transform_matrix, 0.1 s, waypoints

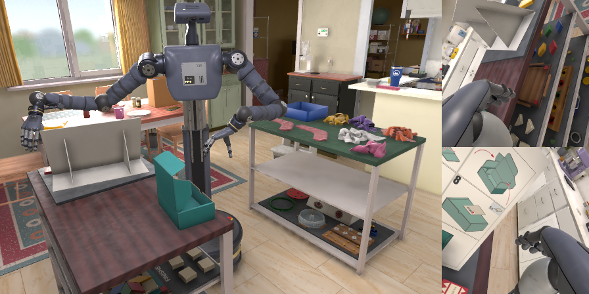R 280 -748 995, 5 -14 -99, 99 12 3, 96, tips 15 -10 123, 21 104 125, 4 104 126, -13 104 122, -28 102 103. L 405 77 931, 20 -12 -97, 18 98 -9, 96, tips 15 10 123, 21 -104 125, 4 -104 125, -12 -104 121, -28 -102 103. Base. Camera 1766 -82 1468, -93 12 -34, 13 99 -2
right matrix: -0.115 0.992 0.051 0.280 0.982 0.122 -0.143 -0.748 -0.148 0.034 -0.988 0.995; gripper: 0.096; thumb: 0.015 -0.010 0.123; index: 0.021 0.104 0.125; middle: 0.004 0.104 0.126; ring: -0.013 0.104 0.122; little: -0.028 0.102 0.103
left matrix: -0.963 0.180 0.200 0.405 0.158 0.980 -0.122 0.077 -0.218 -0.086 -0.972 0.931; gripper: 0.096; thumb: 0.015 0.010 0.123; index: 0.021 -0.104 0.125; middle: 0.004 -0.104 0.125; ring: -0.012 -0.104 0.121; little: -0.028 -0.102 0.103
base: 0.000 0.000 0.000

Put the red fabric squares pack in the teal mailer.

right matrix: -0.148 0.987 0.060 0.235 0.976 0.156 -0.153 -0.738 -0.161 0.036 -0.986 0.939; thumb: 0.015 -0.010 0.124; ring: -0.013 0.105 0.122; little: -0.028 0.104 0.102
left matrix: -0.965 0.170 0.202 0.405 0.148 0.982 -0.119 0.077 -0.218 -0.085 -0.972 0.931; thumb: 0.015 0.010 0.124; middle: 0.004 -0.103 0.126; little: -0.029 -0.103 0.103
base: 0.000 0.000 -0.001
